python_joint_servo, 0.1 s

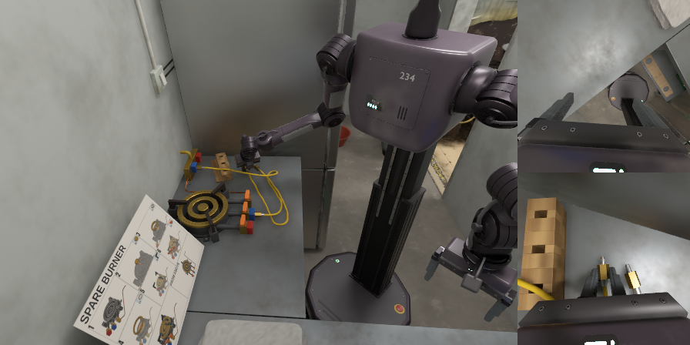R joints -26 13 34 85 6 -67 79, 188 -603 16, -17 -42 -89, -93 37 1, 20. L joints -30 105 19 127 -73 4 134, 348 347 298, 0 0 -100, 0 -100 0, 110. Torso joints 921. Base. Camera 861 353 915, -48 -62 -62, -76 65 -5
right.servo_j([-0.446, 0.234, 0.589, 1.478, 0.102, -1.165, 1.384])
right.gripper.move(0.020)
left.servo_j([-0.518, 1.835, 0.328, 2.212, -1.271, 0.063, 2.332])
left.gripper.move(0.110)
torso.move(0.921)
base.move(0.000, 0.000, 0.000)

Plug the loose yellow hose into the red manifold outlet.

right.servo_j([-0.453, 0.230, 0.597, 1.506, 0.100, -1.184, 1.379])
right.gripper.move(0.000)
left.servo_j([-0.518, 1.834, 0.328, 2.212, -1.271, 0.063, 2.331])
